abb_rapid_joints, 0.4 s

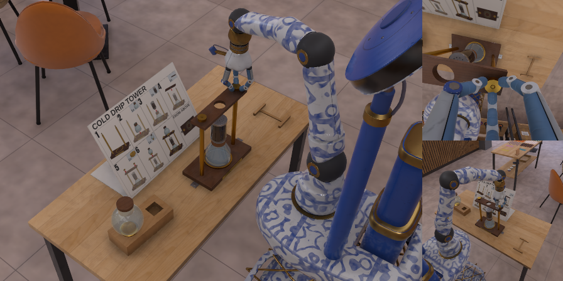R joints 20 14 -3 97 1 70 89, 457 -160 298, 0 1 -100, -37 -93 -1, 21, tips 0 -19 145, 16 10 146, -16 8 146. Torso joints 472. Base. Camera -211 1041 1435, 38 -59 -71, -84 -55 1
MoveAbsJ [19.7,13.7,-2.8,97.2,1.0,69.6,89.0], vmax, fine, tool0;
g_MoveTo 21.4;
Set_thumb [0.0,-19.1,145.5];
Set_index [16.2,10.4,145.6];
Set_middle [-15.6,8.4,145.9];
Set_torso [471.5];
Set_base [0.0,0.0,0.0];

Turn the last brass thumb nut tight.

MoveAbsJ [18.8,13.6,-3.8,97.0,1.4,69.4,96.8], vmax, fine, tool0;
g_MoveTo 6.6;
Set_thumb [0.0,7.5,129.6];
Set_index [-13.9,-9.6,121.7];
Set_middle [16.9,-7.8,120.8];
Set_base [0.1,-0.1,0.0];
